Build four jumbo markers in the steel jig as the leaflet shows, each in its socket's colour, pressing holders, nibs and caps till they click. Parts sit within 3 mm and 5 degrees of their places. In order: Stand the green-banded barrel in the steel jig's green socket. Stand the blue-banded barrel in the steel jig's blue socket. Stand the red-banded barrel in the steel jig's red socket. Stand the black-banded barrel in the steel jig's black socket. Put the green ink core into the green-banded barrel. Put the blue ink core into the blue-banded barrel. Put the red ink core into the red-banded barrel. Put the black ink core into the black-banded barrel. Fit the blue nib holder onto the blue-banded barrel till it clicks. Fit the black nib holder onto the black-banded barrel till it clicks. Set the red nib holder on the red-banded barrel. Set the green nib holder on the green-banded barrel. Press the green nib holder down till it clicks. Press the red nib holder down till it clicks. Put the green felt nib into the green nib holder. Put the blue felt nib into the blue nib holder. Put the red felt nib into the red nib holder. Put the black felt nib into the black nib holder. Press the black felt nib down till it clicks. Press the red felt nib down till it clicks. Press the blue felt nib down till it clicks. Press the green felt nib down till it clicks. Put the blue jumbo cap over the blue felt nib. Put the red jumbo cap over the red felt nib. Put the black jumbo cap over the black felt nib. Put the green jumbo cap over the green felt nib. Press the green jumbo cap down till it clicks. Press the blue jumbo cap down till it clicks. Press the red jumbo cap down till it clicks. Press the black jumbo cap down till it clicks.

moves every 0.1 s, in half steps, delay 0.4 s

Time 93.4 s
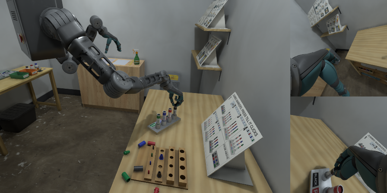C527 R552634492504600495599497510009t515534624i524557625m507558626r490543556e471572419 L443562561501600499425500434096t515512623i521394624m504394625r487393622e369586538

Rt500496500m500505499r500497507
Rm500500499r500499506
R498486496500502500500m500499500r500500504
R496462490500508500500r500500503
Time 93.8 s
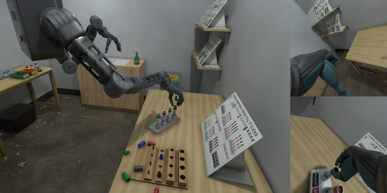C527 R552634492504600495599497510023t515527624i524564625m507567626r490542557e471572419 L443562561501600499425500434096t515512623i521394624m504394625r487393622e369586538

R489452466502516500500
R477464432502528502500
R466488403500538502500
R464504397500544502500e475496438
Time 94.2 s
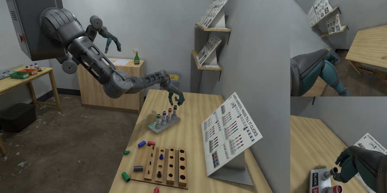C527 R552633492504600495600497508028t515525624i524568625m507569625r490540564e471572419 L443562561501600499425500434096t515512623i521394624m504394625r487393622e369586538

R464514397502548502500e473498444
R466518397502552502500e469500451
R464522397500556502500e467504459
R464524397500556500500e467504465
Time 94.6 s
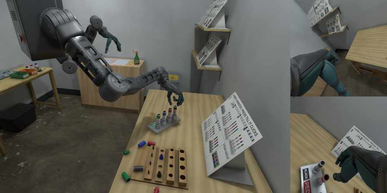C527 R547627477502600496599498487028t515525624i524568625m507568625r490540566e469571409 L443562561501600499425500434096t515512623i521394624m504394625r487393622e369586538

R464524397500558500500e465506467
R464522397502558500500e464504471
R464522397502558500500
R464522397500556500500
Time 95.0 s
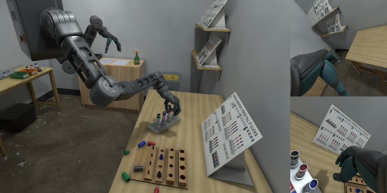C527 R539631452499600497584499446028t515525624i524568625m507568625r490540566e461571396 L443562561501600499425500434096t515512623i521394624m504394625r487393622e369586538

R464524397500554502500
R464526399502552500500
R466532403502546500500e464504479
R468540409500542500500e470504483
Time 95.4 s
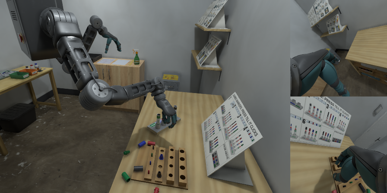C527 R531636431499600499555500416028t515525624i524568625m507568625r490540566e452572390 L443562561501600499425500434096t515512623i521394624m504394625r487393622e369586538

R475546428498534500500
R483552452500526500500
R490548476500518500500
R496536492
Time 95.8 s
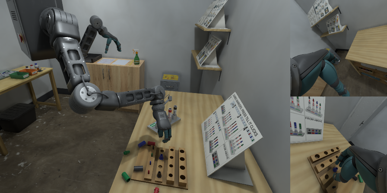C527 R525641413498600501527501404028t515525624i524568625m507568625r490540566e446573386 L443562561501600499425500434096t515512623i521394624m504394625r487393622e369586538

R500522500
hold
R502502500
hold
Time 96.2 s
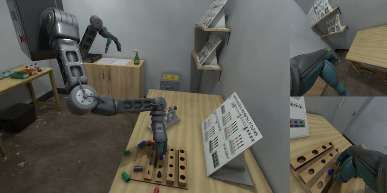C527 R522651404498600501510501400028t515525624i524568625m507568625r490540566e443575387 L443562561501600499425500434096t515512623i521394624m504394625r487393622e369586538

R500500500
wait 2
R504508500
R508514500498502498500
R506518500
R502520500500500500500
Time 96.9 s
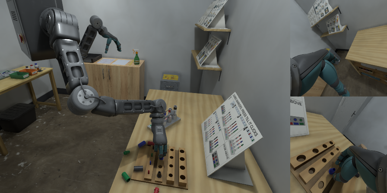C527 R522653404498600501510501400028t515525624i524568625m507568625r490540566e443576388 L443562561501600499425500434096t515512623i521394624m504394625r487393622e369586538

R500522498
R502520500
R502516500
R502512500t500504500i499496500m500495500
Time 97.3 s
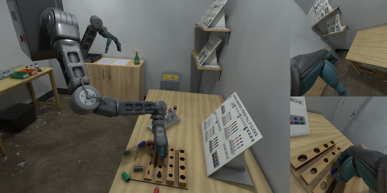C527 R523656404499600500509500400028t515525624i524568625m507568625r490540566e444577390 L443562561501600500425500434096t515512623i521394624m504394625r487393622e369586538

hold
Rt500504500i500496500m500494500
Rt500504500i500496500m500494500
Ri500496500m500494500
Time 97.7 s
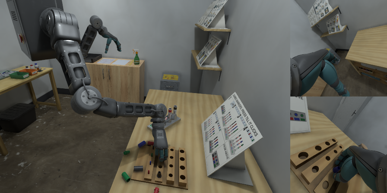C527 R523660404499600500509500400026t515526624i524567625m507567626r490540566e444578392 L443562561501600500425500434096t515512623i521394624m504394625r487393622e369586538

Rt500504500i500496500m500494499
Rt500504500i500496500
Rt500499500i500496500m500499499
Ri500495500
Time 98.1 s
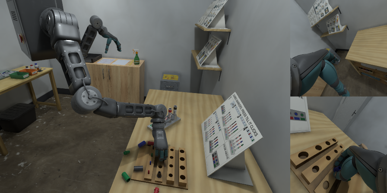C527 R523661404499600500509500400016t515530624i524562625m507560626r490540566e445578393 L443562561501600499425500434096t515512623i521394624m504394625r487393622e369586538

Rt500501500i500499500
Rt500508499i499498499m499496499
Rt501512497i499497498m499494498r500500497
R500496502i499496498
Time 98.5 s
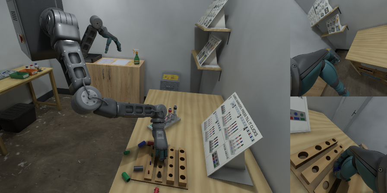C527 R523661403499600500509500400012t515531624i524557626m507559626r490540566e444578392 L443562561501600499425500434096t515512623i521394624m504394625r487393622e369586538

R500474502500498500500t501510497i499495498m500492497r500500497
R500448506500492500500i499494498m500491496r500500497e496482472
R506430528500478500500e499474464
R507426552498464500500t500510497m500494497r500500497e505474468
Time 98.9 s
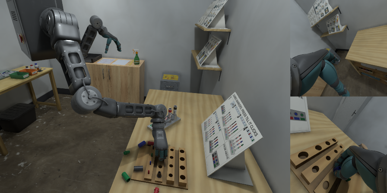C527 R523660404499600500509500400009t515534624i524557625m506559626r490540563e444578392 L443562561501600499425500434096t515512623i521394624m504394625r487393622e369586538

R511434576498452500500t500512496i499494498m500494497r500501497
R513444586498446500500t500513496i498493498m499493497
R512452592498440500500r500501498
R512456594498436498500t500513496r500501498
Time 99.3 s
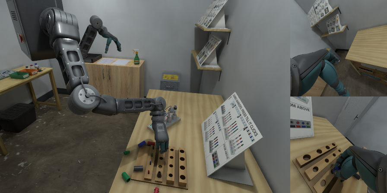C527 R524649407499600500520500402008t516534624i524556625m506556625r490540561e444575388 L443562561501600499425500434096t515512623i521394624m504394625r487393622e369586538

R512460594500436498500e528474490
R514462594500436500500e532474493
R514460594500436500500r500501499e534474495
R512460594500436498500
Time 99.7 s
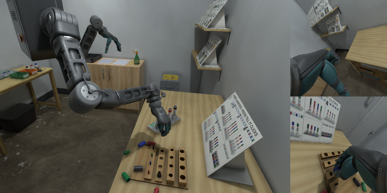C527 R526638425500600498557498418007t515534624i523556625m506556625r490541557e447571384 L443562561501600499425500434096t515512623i521394624m504394625r487393622e369586538

R512462596500436498500
R514466596500440498500
R514474594502446498500
R512486588502454498500
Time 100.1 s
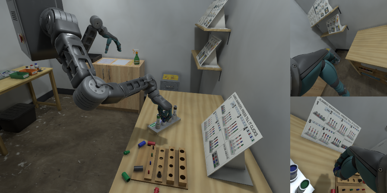C527 R529629445502600498588497453007t515534624i523556625m505556625r490542556e454566383 L443562561501600500425500434096t515512623i521394624m504394625r487393622e369586538

R509510566500464498500
R505530544500474500500
R502536520502486500500t499512496i499494498
R502528506502494500500t499510497i499495498m500494497
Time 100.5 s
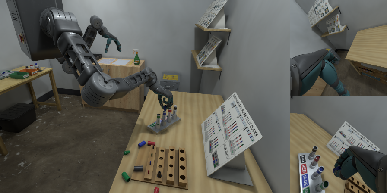C527 R532623467505600499600495496007t515534624i523556625m505556625r490543555e461564387 L443562561501600500425500434096t515512623i521394624m504394625r487393622e369586538

R500514498t499509497m501495497
R502504498
Rm500495498
R500500500
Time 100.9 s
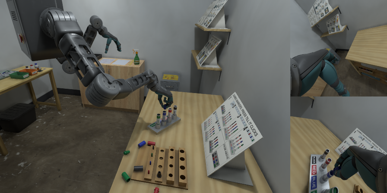C527 R532628473505600500599495509007t514534624i523556625m505556625r490543555e462566391 L443562561501600500425500434096t515512623i521394624m504394625r487393622e369586538

Ri500497499
hold
hold
R502504502500500504500
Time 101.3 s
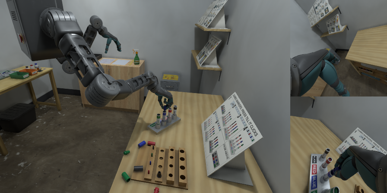C527 R532629473505600500599495509008t514533624i523556625m506557625r490543555e462566391 L443562561501600499425500434096t515512623i521394624m504394625r487393622e369586538

R502508504502500508500
R502508502t501510497i499496498m500494497
R500510500500500502500
R500512500
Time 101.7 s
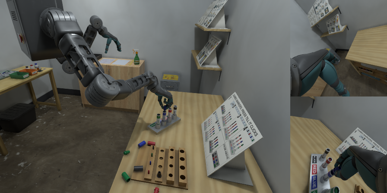C527 R532629473505600500599495509008t514534624i524556625m506557625r490543555e462566391 L443562561501600499425500434096t515512623i521394624m504394625r487393622e369586538

R500512500t501511497m499493497
R500510500t501512497i499495499
hold
R498504500t501513496
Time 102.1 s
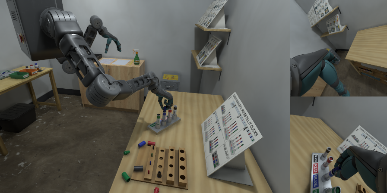C527 R532631473501600501600498509008t514534624i524556625m507557625r490543555e462567392 L443562561501600499425500434096t515512623i521394624m504394625r487393622e369586538

Ri498494498m500492497
hold
Rt501513496
hold
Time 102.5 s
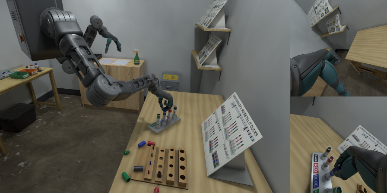C527 R533633473502600501600498509007t514534624i524556625m506556625r490543555e462567392 L443562561501600499425500434096t515512623i521394624m504394625r487393622e369586538

hold
R498506500498500502500t501514495i499493497m500492496
R500508498498500504500t501515495
R498512498498500506500
R496518498i499494498
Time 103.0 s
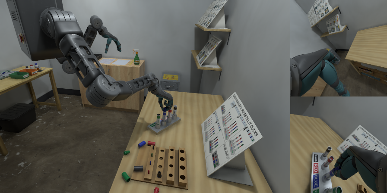C527 R533633473502600501600498509007t514534624i523556625m506556625r490543555e462567392 L443562561501600499425500434096t515512623i521394624m504394625r487393622e369586538

R492522498498500504500
R490528496
R488532496
R486536496
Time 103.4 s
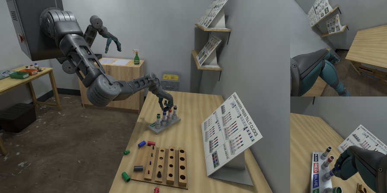C527 R533633473500600500600500509007t514534624i524555625m507556625r490543555e462567393 L443562561501600499425500434096t515512623i521394624m504394625r487393622e369586538

R484536494
R484536494498500504500e498502502
hold
R482534494
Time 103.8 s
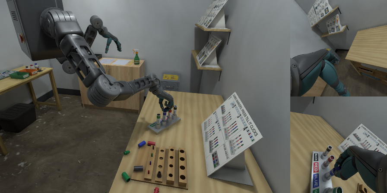C527 R533635473499600500600501509007t514534624i524555625m507556624r490543555e462568394 L443562561501600499425500434096t515512623i521394624m504394625r487393622e369586538

hold
Rt502518494m499495499
hold
hold
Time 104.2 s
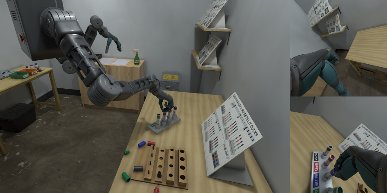C527 R533635473500600500600500509007t514532624i524554624m506555623r490543555e462567393 L443562561501600499425500434096t515512623i521394624m504394625r487393622e369586538

R486526496t502514496i499497499m500496500
R490516496t502512497i499499500m500497501
R492508498500500502500t502510498m500498501
R496500500500500500500t501507498i500499499m500498500
R498500500t500502499i500499499m500499499
Rt500498500i500500499m500500499
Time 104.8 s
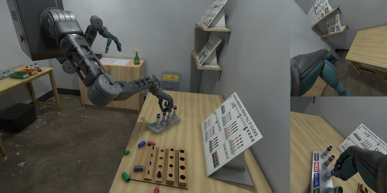C527 R533635473499600500600501509007t514532624i523554624m506555623r490543555e462567393 L443562561501600499425500434096t515512623i521394624m504394625r487393622e369586538

Rt500497500i500502500m500503499
Rt500495500i500504500m500505500
Rt500492500i501512501m500511501r500498505
Rt500496500i500510501m500510502r500497506
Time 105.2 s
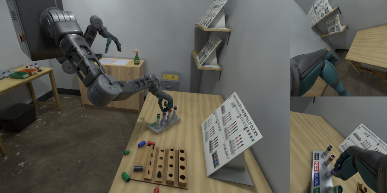C527 R532635473499600499600501509009t514532624i524556625m506555623r490543555e462567393 L443562561501600499425500434096t515512623i521394624m504394625r487393622e369586538

Rt501499500r500498508
hold
Ri500501500r500500504
R500496500
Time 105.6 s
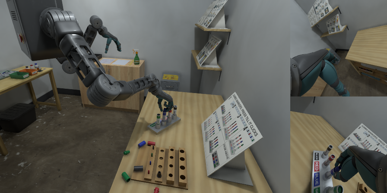C527 R532635473499600499600501509024t514525624i524564625m506564624r490541558e462567393 L443562561501600499425500434096t515512623i521394624m504394625r487393622e369586538

R500472500m501500500
R500448494500504500500
R497442466500514500500
R489454434500526500500
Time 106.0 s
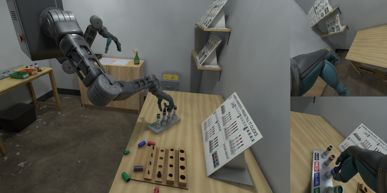C527 R532635473499600499600501509028t515525624i524568625m506568625r490540565e462567393 L443562561501600499425500434096t515512623i521394624m504394625r487393622e369586538

R482478410500536500500
R482500400500540500500e475468446
R482516396500544500500e473474454
R484522396500546500500e469484463
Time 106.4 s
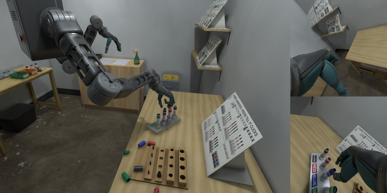C527 R532626471499600500600501505028t515525624i524568625m507568625r490540566e463564390 L443562561501600499425500434096t515512623i521394624m504394625r487393622e369586538

R482524398500550500500e462494471
R482526398500552500500e462500475
R482526396498552500500
R484524396498554502500
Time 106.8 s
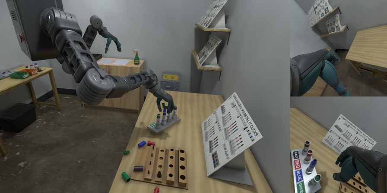C527 R529625450499600500597501477028t515525624i524568625m507568625r490540566e458557379 L443562561501600499425500434096t515512623i521394624m504394625r487393622e369586538

R482524398498554502500
R482524398498554500500e462510491
R482524396498552500500e466508493
R484524396500550500500e468510495
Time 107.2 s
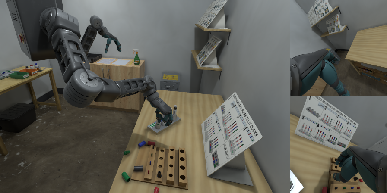C527 R525630426499600500580501439028t515525624i524568625m507568625r490540566e448557372 L443562561501600499425500434096t515512623i521394624m504394625r487393622e369586538

R484528398500548500500e470512497
R482532402498544500500e476512502
R484538408498540500500e482514506
R485546418500536500500e488518510
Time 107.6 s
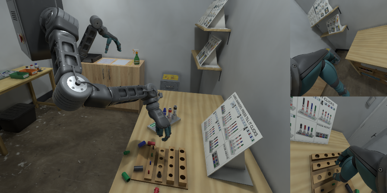C527 R522635407499600500555501416028t515525624i524568625m507568625r490540566e442559371 L443562561501600499425500434096t515512623i521394624m504394625r487393622e369586538

R491550442500528500500e498520514
R495550468500520500500
R498542488498510500500
R500530496
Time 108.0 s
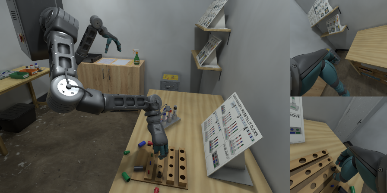C527 R518641386499600501525501403028t515525624i524568625m507568625r490540566e436562371 L443562561501600499425500434096t515512623i521394624m504394625r487393622e369586538

R500516500
hold
hold
hold
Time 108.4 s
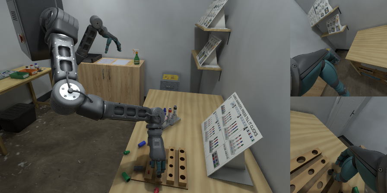C527 R517651378498600501509501400028t515525624i524568625m507568625r490540566e437566374 L443562561501600500425500434096t515512623i521394624m504394625r487393622e369586538

hold
R504508500
R508516500
R508520500
R504518500
R502520500
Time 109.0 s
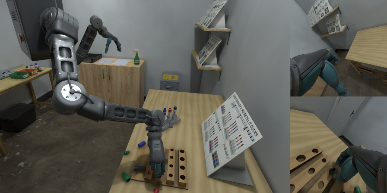C527 R517653378499600500509500400028t515525624i524568625m507568625r490540566e437567375 L443562561501600499425500434096t515512623i521394624m504394625r487393622e369586538

R502520500
R500518500
R500510500t500505500i500495500m500496500
R500506500
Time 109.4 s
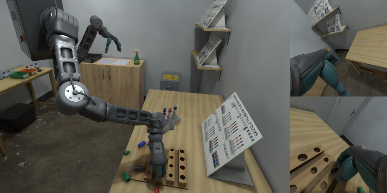C527 R518657378498600500510500400028t515525624i524568625m507568625r490540566e438568377 L443562561501600499425500434096t515512623i521394624m504394625r487393622e369586538

Rt500505500i500495500m500496500
R500500500t500504500i500495500m500496500
Rt500504500i500495500m500496500
Rt500504500i500495500m500496500
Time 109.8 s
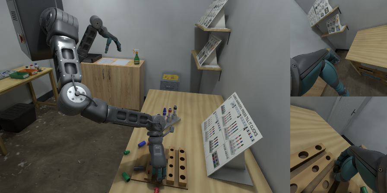C527 R518661378499600500510500400023t515528624i524566625m507566625r490540566e439570379 L443562561501600499425500434096t515512623i521394624m504394625r487393622e369586538

Rt500504500i500494500m500496500
Rt499500500i500494500m500495500
Rt500504499i499498499m500499500
Rt501510497i499497498m499498498r500501498
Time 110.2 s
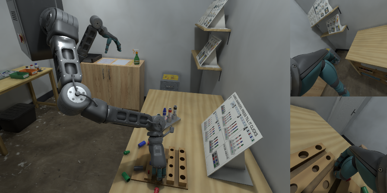C527 R518661378499600500510500400013t515532624i524560626m507561625r490540566e439570379 L443562561501600499425500434096t515512623i521394624m504394625r487393622e369586538

Rt502516494i498496497m499496497r500500497
Ri498494497m499494497r500500497
R500496500t501513496i498492498r500500497
R500470502500498500500i499491497m500493497r500500497
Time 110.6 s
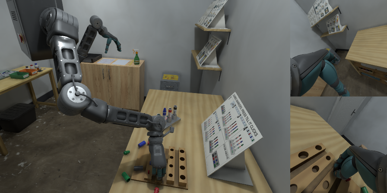C527 R518661378499600500510500400009t515533625i524556626m507559626r490540566e439570379 L443562561501600499425500434096t515512623i521394624m504394625r487393622e369586538

R504442508500494500500r500500497e494474472
R513428536500482500500r500501497e500470472
R523432566500472500500e510474480
R528444593500464500500i498494498m500494498r500501498
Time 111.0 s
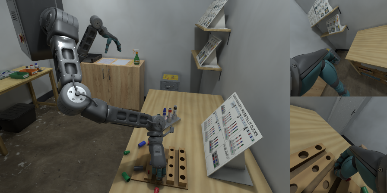C527 R518661378499600500510500400007t516536623i523558625m506559625r490540562e439570379 L443562561501600499425500434096t515512623i521394624m504394625r487393622e369586538

R530458601498458500500
R532466605498454500500r500501498
R532470607500452500500
R534472607500450498500e540488511
